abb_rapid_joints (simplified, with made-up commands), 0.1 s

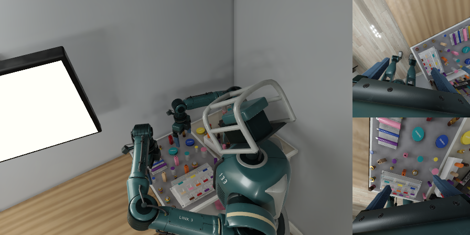R joints 44 82 -40 115 87 -96 51, 367 -399 232, 0 1 -100, -35 -94 -1, 110. L joints 109 7 -85 85 108 -99 80, 415 -38 385, 0 0 -100, 0 -100 0, 110. Torso joints 463. Base. Camera 65 676 1253, 23 -75 -62, -97 -19 -13
T_ROB_R: MoveAbsJ [44.0,82.2,-40.2,115.1,87.3,-95.6,50.6], v10, fine, tool0;
T_ROB_R: g_MoveTo 110.0;
T_ROB_L: MoveAbsJ [108.8,7.3,-84.8,84.6,108.1,-99.0,79.7], v10, fine, tool0;
T_ROB_L: g_MoveTo 110.0;
Set_torso [463.5];
Set_base [0.0,0.0,0.0];

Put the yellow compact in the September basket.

T_ROB_R: MoveAbsJ [43.7,82.4,-40.3,115.1,87.4,-95.2,51.0], v20, fine, tool0;
